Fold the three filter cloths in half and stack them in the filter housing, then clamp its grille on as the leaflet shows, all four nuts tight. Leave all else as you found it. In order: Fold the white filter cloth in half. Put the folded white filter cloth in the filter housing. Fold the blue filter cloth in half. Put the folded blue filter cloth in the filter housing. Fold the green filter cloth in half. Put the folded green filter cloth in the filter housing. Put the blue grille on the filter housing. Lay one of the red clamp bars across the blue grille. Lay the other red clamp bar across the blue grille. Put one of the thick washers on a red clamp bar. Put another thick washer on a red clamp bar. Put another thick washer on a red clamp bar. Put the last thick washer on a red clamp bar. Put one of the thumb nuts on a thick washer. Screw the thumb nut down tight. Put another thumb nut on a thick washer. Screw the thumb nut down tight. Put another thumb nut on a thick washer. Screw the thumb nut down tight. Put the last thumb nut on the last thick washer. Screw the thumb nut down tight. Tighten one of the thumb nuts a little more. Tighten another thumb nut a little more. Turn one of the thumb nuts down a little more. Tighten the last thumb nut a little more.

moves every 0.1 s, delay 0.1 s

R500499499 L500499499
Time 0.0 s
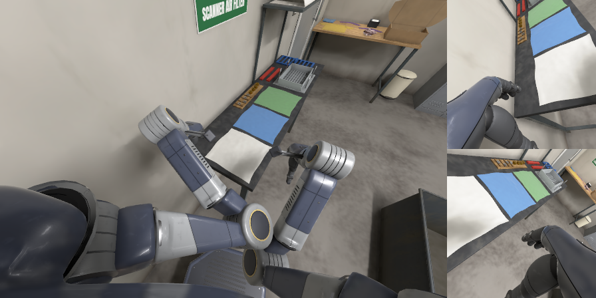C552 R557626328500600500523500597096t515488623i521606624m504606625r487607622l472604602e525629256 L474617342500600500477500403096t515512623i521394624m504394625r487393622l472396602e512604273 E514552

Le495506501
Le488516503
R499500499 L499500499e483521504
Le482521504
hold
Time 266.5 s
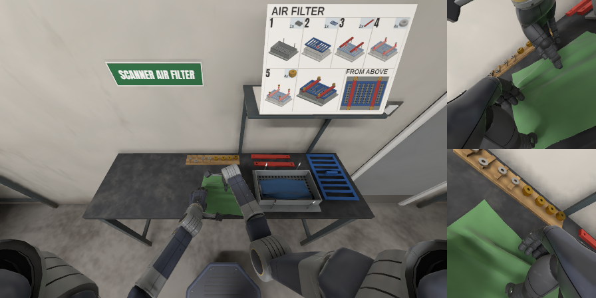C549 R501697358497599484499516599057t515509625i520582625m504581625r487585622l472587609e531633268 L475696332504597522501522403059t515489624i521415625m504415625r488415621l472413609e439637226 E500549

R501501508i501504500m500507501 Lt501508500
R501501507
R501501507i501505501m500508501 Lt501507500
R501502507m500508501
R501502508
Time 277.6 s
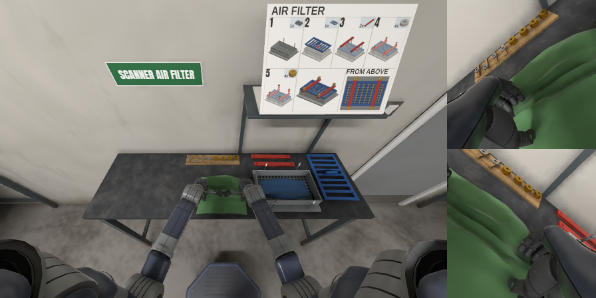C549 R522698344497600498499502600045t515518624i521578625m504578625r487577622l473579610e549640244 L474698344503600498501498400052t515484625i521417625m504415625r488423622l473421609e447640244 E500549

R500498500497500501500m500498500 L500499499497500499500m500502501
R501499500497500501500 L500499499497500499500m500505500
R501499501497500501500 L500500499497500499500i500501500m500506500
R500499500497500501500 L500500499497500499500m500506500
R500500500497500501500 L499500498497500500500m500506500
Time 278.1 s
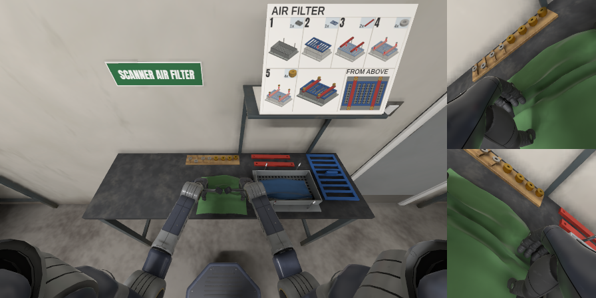C549 R522697344495600492499507600045t515517624i521577625m504577625r487577622l473579610e548640247 L474697344505600493501493400048t515483625i521423626m504419626r488423622l473421609e448640246 E500549

R500502500498500500500 L499502498497500500500m500506500
R500502499498500500500 L500504499497500500500m500505499
R500501499 L500504498
Lm501503499
Rm500501501
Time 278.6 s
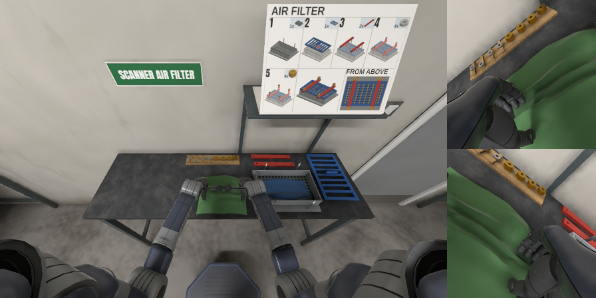C549 R522698345495599489499511599045t515517624i521577625m504576625r487577622l473579610e546640249 L474698344505599490501490401044t515483625i521423626m504425625r488423622l473421609e449640248 E500549

hold
hold
Lm500499501
R500502499
hold
L500502498i500502500m500498501
Rm500502501 Li500502500
Li500502499m499497501
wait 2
Rm500503501 Li500499501m500497501
R500502500m500503502 L499502500m500496501
R500502504 L499502503
R500502507m500504502 L500502507i500499500
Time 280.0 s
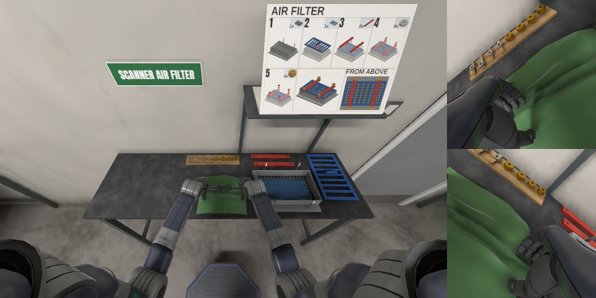C549 R522698345495599489499511599044t515517624i521577625m504576625r487577622l473579610e546640249 L474698344505599489501489401044t515483625i521424626m504425625r488423622l473421609e449640249 E500549

R500502508 L500502509m500495501
R500501509m500508502 L499502509m500494502
R500501509m500509502 L499502508m500495501
R500502508i500501500m500510502 L499501509i500498500
R500502508m500510502 L499501509i500497500m499492502
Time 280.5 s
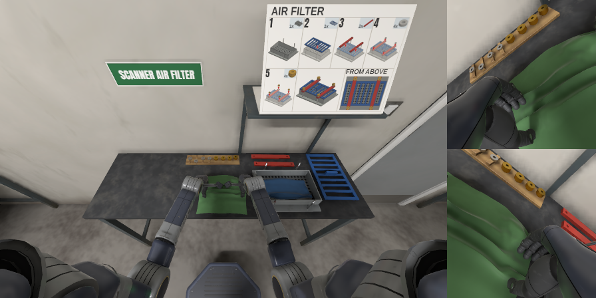C549 R522698350495599489499511599043t515517624i521576625m504573625r487577622l473579610e543639254 L474698349505599489501489401043t515483625i521425625m504426625r488423622l473421609e450639254 E500549

R500502508m500511502 L500502509
R500502509m500512502 L500501509i500497500
R501502509 L500501509i500497500m500491502
R501502509m500512502 L499502510
R500502509 L499501510
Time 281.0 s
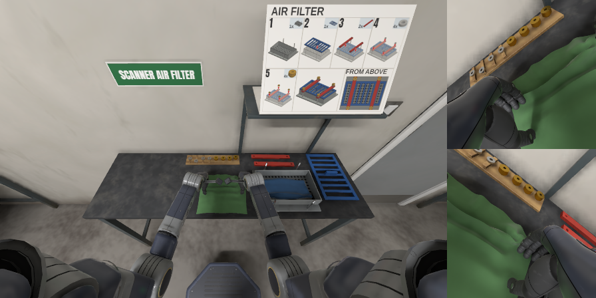C549 R522698354495599489499511599044t515517624i521576625m504575625r487577622l473579610e541638258 L474698353505599489501489401044t515483625i521423625m504425625r488423622l473421609e451638258 E500549

R500502509m499512502 L500501509m500490502
R501502507 L500501507
Rm499512502
hold
Rm500512502 Li500499501m500490503
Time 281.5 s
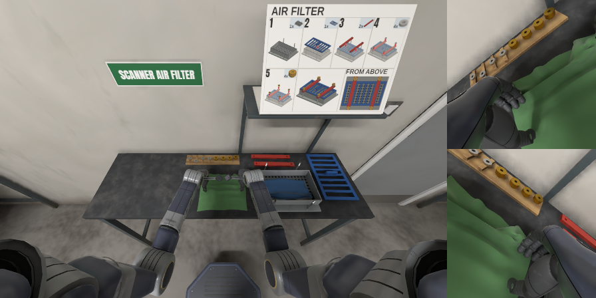C549 R522698357495599489499511599045t515517624i521577625m504577625r487577622l473579610e540637261 L474698356505599489501489401045t515483625i521422625m504424625r488423622l473421609e452638260 E500549

Li500500501
R500502498 L500502499
R500502495 L500502496i500501500
R500502493 L500502494m500491502
R500502492m500507502 L500503493
R500502492m500504502 L500502491m499494501
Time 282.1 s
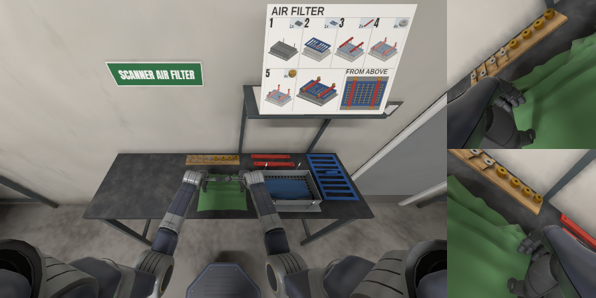C549 R522697355495599490499510599049t515517624i521577625m504584626r487577622l473579610e541638258 L474697354505599490501490401047t515483625i521423626m504419626r488423622l473421609e451638258 E500549

R500503491m500501502 L500502490m499496501
R500504490m500498501 L500503491m499500500
R500504489m500495500 L500503491m500504500
R501504488m500491499 L500503489m500508499
R501504488m500488499 L500502488m500510499
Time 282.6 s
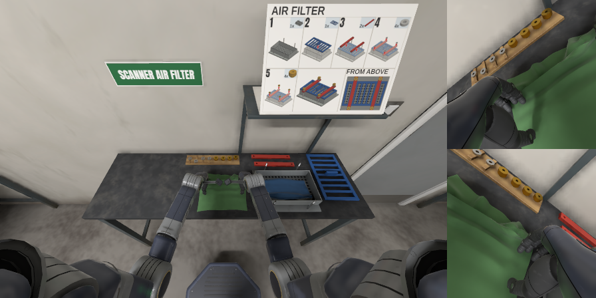C549 R522697351495599491499509600050t515517624i521577625m504588627r487577622l473579610e543639254 L474697350505599490501490401050t515483625i521423626m504413626r488423622l473421609e450639253 E500549

R500504488m500487499 L500502489m500511499
R500503489m500489499 L500502491m501509499
R500503491m500490499 L500501493m501507499
Rm500493499
Rm500496499 Lm500503500
